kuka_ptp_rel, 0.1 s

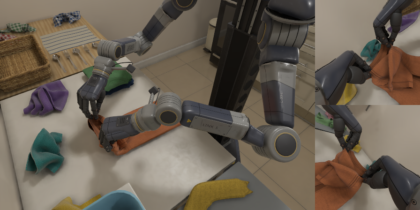R joints 38 41 -63 94 38 -53 0, 582 -64 878, 28 19 -94, 78 53 34, 0, tips 12 41 125, 22 49 125, 4 54 127, -13 47 122, -27 49 109. L joints 42 50 -76 94 41 -47 10, 582 64 877, 28 -19 -94, -78 52 -34, 0, tips 12 -44 123, 22 -50 126, 3 -53 128, -12 -47 121, -28 -49 109. Torso joints 528. Base. Camera 673 458 1415, -40 -58 -71, -82 57 0

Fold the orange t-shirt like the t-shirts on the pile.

R: PTP_REL {A1 0.69, A2 -0.65, A3 -0.02, A4 0.77, A5 -0.13, A6 0.74, A7 -0.51}
L: PTP_REL {A1 0.66, A2 -0.42, A3 0.07, A4 0.82, A5 -0.24, A6 0.48, A7 -0.17}
